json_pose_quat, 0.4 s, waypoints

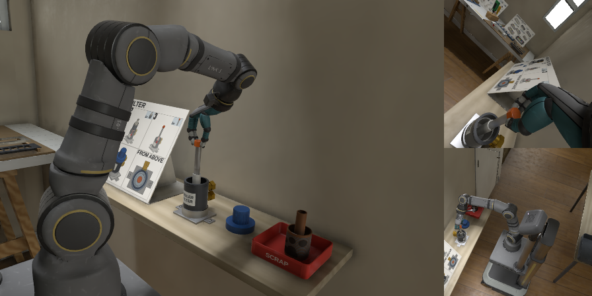R 435 130 206, -2 2 -100, 5 100 2, 17, tips 13 24 104, 18 54 105, 4 53 105. Base. Camera -138 -479 407, 71 65 -25, 69 -72 7
{"arm": {"position": [0.435, 0.130, 0.206], "rotation": [0.011, -0.023, -1.000, -0.011], "gripper": 0.017, "thumb": [0.013, 0.024, 0.104], "index": [0.018, 0.054, 0.105], "middle": [0.004, 0.053, 0.105]}, "base": [0.000, 0.000, 0.000]}

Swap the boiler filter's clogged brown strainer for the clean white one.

{"arm": {"position": [0.436, 0.129, 0.190], "rotation": [0.010, -0.023, -1.000, -0.009], "gripper": 0.002, "thumb": [0.014, 0.039, 0.100], "index": [0.017, 0.044, 0.102], "middle": [0.003, 0.047, 0.103]}}
